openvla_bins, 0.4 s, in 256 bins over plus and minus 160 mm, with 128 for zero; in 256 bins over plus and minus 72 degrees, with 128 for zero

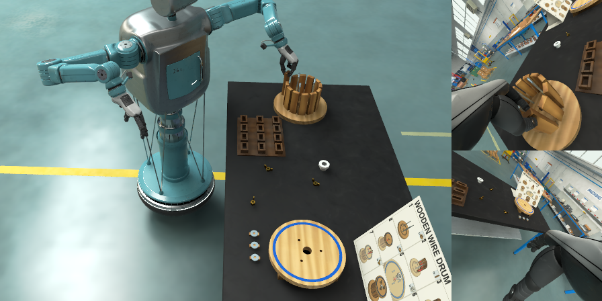R -337 -89 1600, -2 72 69, 69 51 -51, 96, tips 15 -12 123, 21 106 124, 4 106 125. L 292 -364 2033, -2 72 70, -84 -39 38, 4, tips 15 -33 124, 16 -57 125, 6 -45 63. Base. Camera 2157, 2 -72 -69

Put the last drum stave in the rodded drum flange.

128 128 128 128 128 128 255 128 128 128 128 128 128 128 128 128 131 135 133 128 129 129 0 128 128 128 128 128 128 128 128 128 128 128 128
